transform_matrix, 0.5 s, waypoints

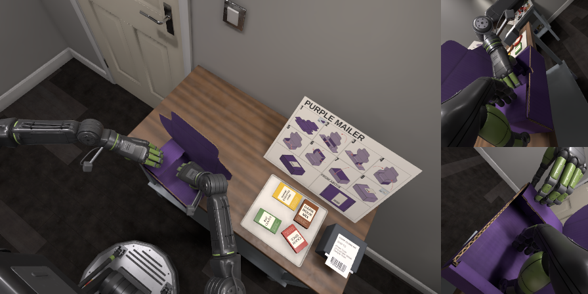R 534 -36 868, 13 0 -99, -1 100 0, 59, tips 15 9 124, 20 84 125, 4 84 126, -12 84 122, -27 86 109. L 492 119 930, 26 -19 -95, -24 94 -26, 62, tips 15 -9 125, 21 -87 125, 4 -86 125, -12 -87 122, -27 -88 110. Base. Camera 326 -237 1810, 38 19 -91, 57 -82 7
right matrix: -0.992 -0.006 0.129 0.534 -0.006 1.000 0.002 -0.036 -0.129 0.002 -0.992 0.868; gripper: 0.059; thumb: 0.015 0.009 0.124; index: 0.020 0.084 0.125; middle: 0.004 0.084 0.126; ring: -0.012 0.084 0.122; little: -0.027 0.086 0.109
left matrix: -0.935 -0.238 0.261 0.492 -0.293 0.936 -0.195 0.119 -0.198 -0.259 -0.945 0.930; gripper: 0.062; thumb: 0.015 -0.009 0.125; index: 0.021 -0.087 0.125; middle: 0.004 -0.086 0.125; ring: -0.012 -0.087 0.122; little: -0.027 -0.088 0.110
base: 0.000 0.000 0.000

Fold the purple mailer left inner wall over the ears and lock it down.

right matrix: -0.993 -0.011 0.120 0.532 -0.014 1.000 -0.023 -0.038 -0.119 -0.024 -0.993 0.858; gripper: 0.057; thumb: 0.015 0.010 0.124; index: 0.023 0.083 0.126; middle: 0.004 0.084 0.125; ring: -0.012 0.083 0.122
left matrix: -0.977 -0.067 0.205 0.498 -0.116 0.963 -0.242 0.115 -0.181 -0.261 -0.948 0.926; gripper: 0.063; thumb: 0.015 -0.007 0.124; index: 0.021 -0.085 0.125; little: -0.028 -0.090 0.109
